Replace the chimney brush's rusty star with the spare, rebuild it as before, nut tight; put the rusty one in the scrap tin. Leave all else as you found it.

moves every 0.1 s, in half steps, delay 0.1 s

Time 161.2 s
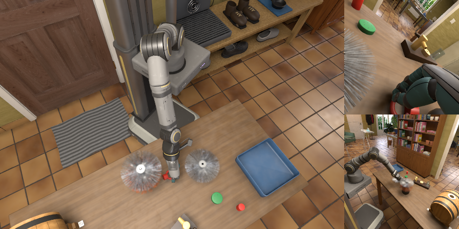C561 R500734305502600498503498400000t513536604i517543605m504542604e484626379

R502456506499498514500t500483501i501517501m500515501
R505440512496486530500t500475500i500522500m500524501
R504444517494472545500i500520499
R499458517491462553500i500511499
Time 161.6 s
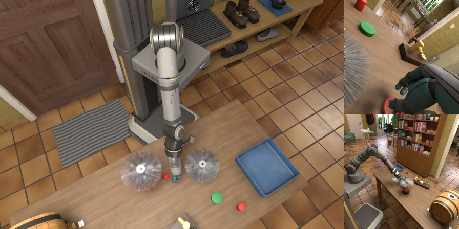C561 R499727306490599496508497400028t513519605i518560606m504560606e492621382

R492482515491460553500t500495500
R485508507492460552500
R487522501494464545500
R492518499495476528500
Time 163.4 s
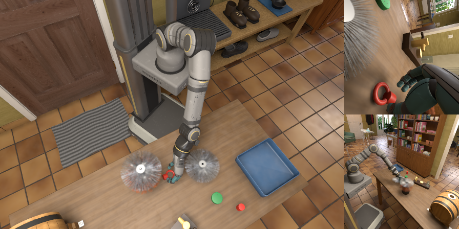C561 R494729306450586497506500400035t513516604i518564605m504564605e519625383

R482532500500522500500
R479536503
R486526502
hold
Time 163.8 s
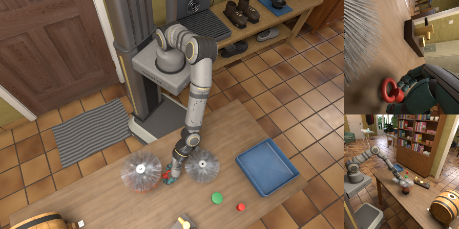C561 R491734306450586504493500400036t513516604i518564605m504564605e520631380

hold
hold
hold
R499498498499486498500
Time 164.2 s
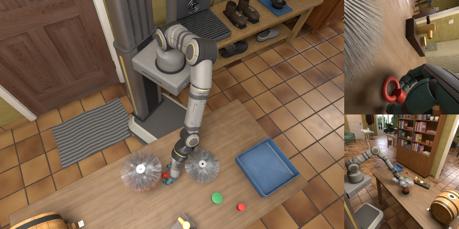C561 R490735306450586503493500400036t513516604i518564605m504564605e521632380

R499498498499474498500
R500500500502464499500
R500500500502466499500
R502498499502476499500
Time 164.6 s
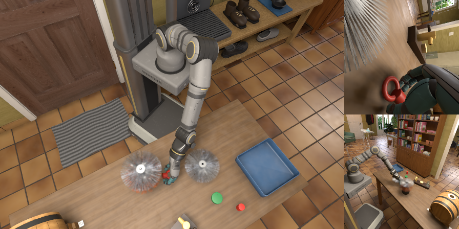C561 R490735306450587495509500400036t513516604i518564605m504564605e521631380

R502498499500488500500
hold
hold
hold
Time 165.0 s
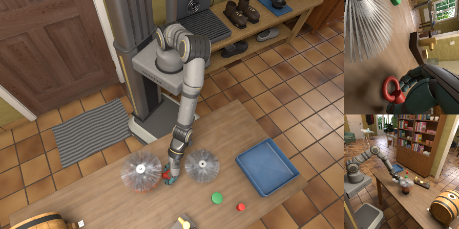C561 R490735306451587492517500401036t513516604i518564605m504564605e515629379

Rt500505500i500495500m500495500
hold
Ri500495500m500495500
Rt500504500i500495500m500495500
Rt500501500i499500500m500495500
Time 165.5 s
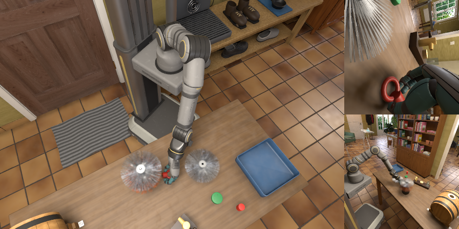C561 R490735306451587492517500401027t513520604i518559605m504559605e515629379

Rt500499500i500501500m500495500
Rm500494500
Rt500504499i500496499m500499499
Rt501509499i500493499m500499499
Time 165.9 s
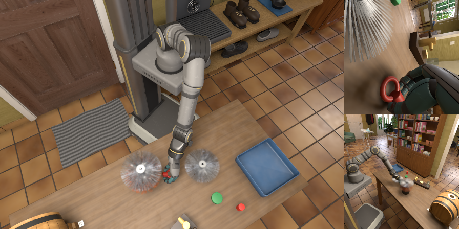C561 R490735306451587492517500401025t513519605i518560605m504553606e515629379

Rt501512497i500492498m500499498
Rt501510498i500494499m500497499
Rt500510498m500495499
Rt500508498
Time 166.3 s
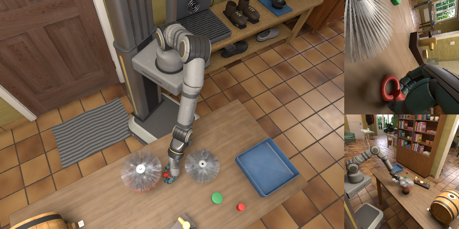C561 R490735306451587492517500401020t513522604i518555605m503555605e515629379

Rm500495498
hold
hold
R510482502497502497500
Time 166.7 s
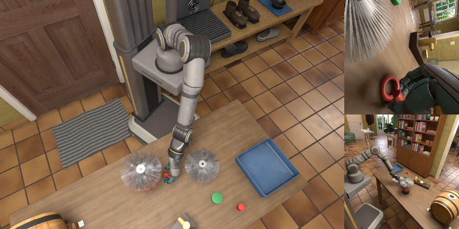C561 R490735306451587492517500401020t513522604i518555605m503554605e515629379

R517466504493506495500
R518458508483520486500
R513464512473534475500m500500501
R510472515467542468500t500501500
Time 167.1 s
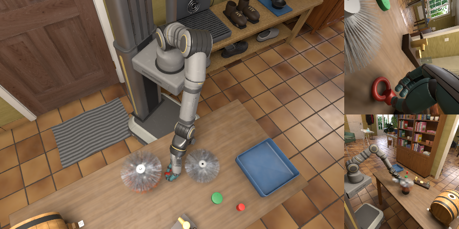C561 R493729307455589489509493401009t513529602i518551604m503550604e516625382

R504476517464544465500t500495502i500502501
R503482516469536471500t500498502i500499501m500496500
Rt500500501m500496500
R501498504492508494500t500503501i500497501m500496501
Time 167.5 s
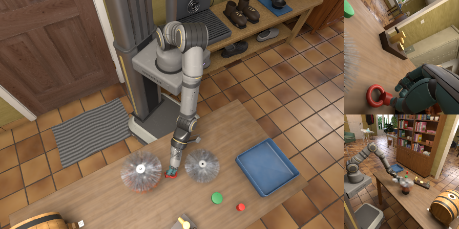C561 R494726309470593480481474405011t513527604i518552605m503550605e512621384

R500500500499502498500t500504500i500496500m500496500
Rt500504500i500495500m500495500
R500500500t500505500i500494500m500495500
R500500500501498502500t500496500i500505500m500507500
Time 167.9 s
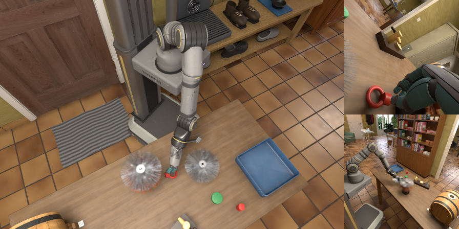C561 R494725309471593479479473406002t513531604i518547605m503544605e512621384

R502504499504492505500t500489500i500512500m500514500
R503506497506484510500t500483500i500517500m500517500
R505508496510478515500t500485500i500515500m500515500
R507508496514472519500m500510500
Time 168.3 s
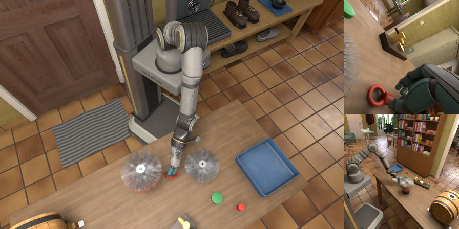C561 R495726309468593480486474404026t513520605i518559606m503558605e512621384

R507508496516468521500
R506508498517466522500
R505508496517466522500
R505510496516468521500
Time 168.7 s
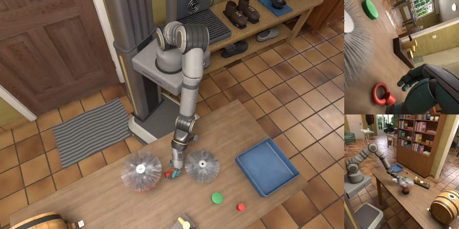C561 R495728309460590482509484402039t513514604i518565606m503566605e513622383

R506510498516468521500
R506510498514470519500
R506508498512474516500
R503510497509480513500
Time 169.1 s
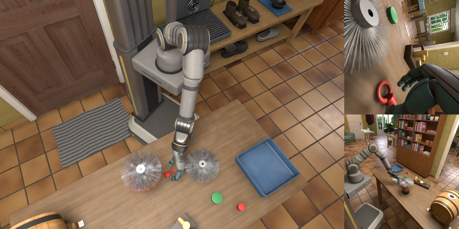C561 R496730308452586481529495404040t513513604i518566606m503566605e514623383

R496514495
R490520495
R488522495
R488520495500500500500
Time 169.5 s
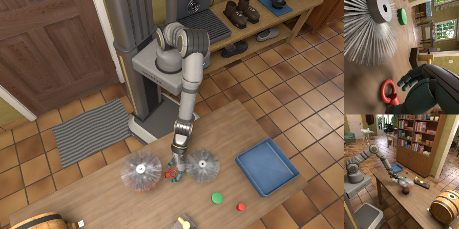C561 R495732308449584480536500407040t513513604i518566606m503566605e513624381

R489516496
R492512497
hold
hold
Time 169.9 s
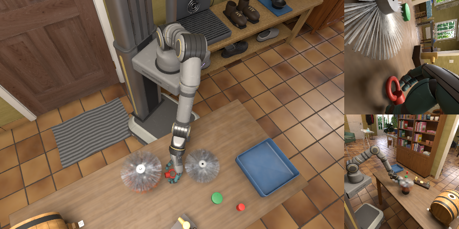C561 R493735307449584480536500407040t513513604i518566606m503566605e512627379

hold
R499502498500498500500
R496504495500496500500
hold
hold
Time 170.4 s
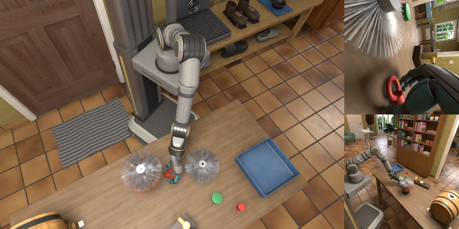C561 R493736306450584479537499407039t513513604i517565605m503566605e511627379

hold
Rt500503500i500497500m500497500
R498504501t500505500i500495500m500495500
Rt500505500m500495500
R498504501t500505500i501495500m500495500
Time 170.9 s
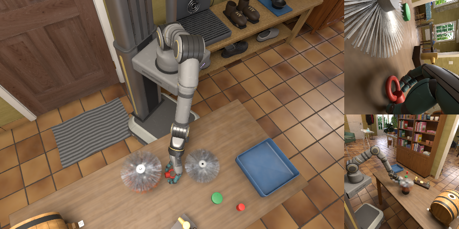C561 R493736306450584479537499407034t513516604i517563605m503562605e510627379

Rt500504500i501494500m500495500
Rt500504500m500495500
Rt500504500i500493500m500495500
Rt500504500i500493500m500495500
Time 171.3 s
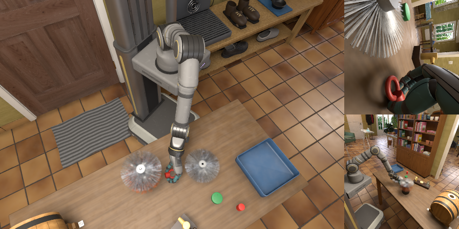C561 R493735306450584479537499407025t513521605i517561606m503556605e510627379

Rt500499500i500497499m500495500
Rt500503499i501494498m500499499
Rt500511497i500490497m500498498
Rt501519495i500487497m500496498
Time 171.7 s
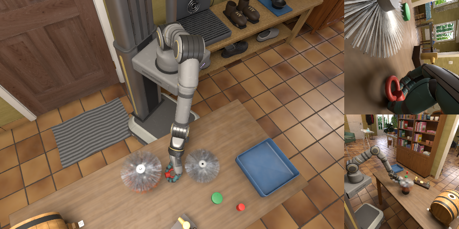C561 R493736306450584479537499407022t513521605i517558605m503554605e510627378

Rt501520494i500486497m500494498
Ri500489497
Ri500490497m501492497
hold
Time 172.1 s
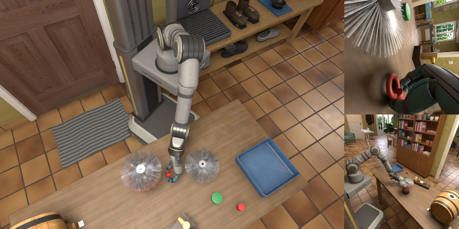C561 R493736306450584479537499407017t513525604i517555605m503554605e510628378

hold
R498498501
R498494501
R498486501
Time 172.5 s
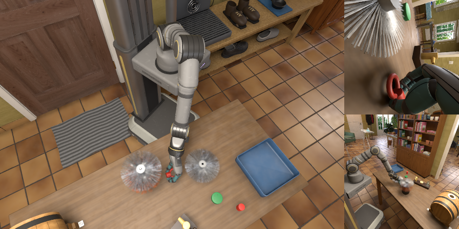C561 R493736306450584479537499407017t513525604i517554605m504554605e510627379

R500482500t501511497i501494499m499494498
R500478500
R502478499
R500484500t500514496i500492498m500493498
